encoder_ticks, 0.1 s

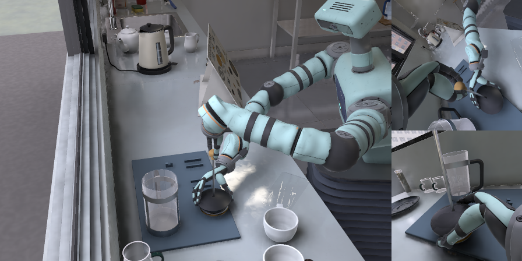R joints 95 -6 -80 45 47 -16 109, 537 346 40, -19 81 -55, 96 27 8, 81, tips 14 -13 101, 18 89 104, 4 90 105. L joints 94 90 -66 84 161 -94 -29, 536 343 213, 0 0 -100, -27 96 0, 19, tips 13 -22 104, 20 -53 105, 5 -56 105. Torso joints 151. Base. Camera 461 1330 889, 11 -85 -52, -99 -11 -2
3129,1978,1136,2564,2581,1865,3283,81,14,-13,101,18,89,104,4,90,105,3120,3077,1292,3009,3883,978,1713,19,13,-22,104,20,-53,105,5,-56,105,151,0,0,2048

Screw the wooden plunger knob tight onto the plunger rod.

3130,1977,1133,2562,2585,1866,3282,75,12,-11,101,16,84,105,5,85,106,3122,3082,1291,3018,3868,991,1734,21,13,-21,104,20,-55,105,5,-57,105,151,0,0,2048
